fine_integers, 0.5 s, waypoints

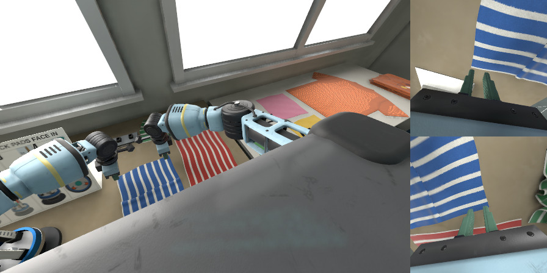R 505 -7 854, 1 5 -100, 100 -1 1, 22. L 493 221 854, 0 24 -97, -100 -9 -3, 21. Base. Head -25 50. Camera 89 -32 1433, 58 -27 -77, -42 -91 0
50507,-682,85417,-22112,-21909,-638,2157,49319,22076,85446,-21839,19843,2377,2128,0,0,0,-4346,8736

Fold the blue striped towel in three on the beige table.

51639,-628,82023,-22144,-22372,17,2157,50148,22347,81442,-21743,20369,2147,2128,0,4,1,-4333,8751
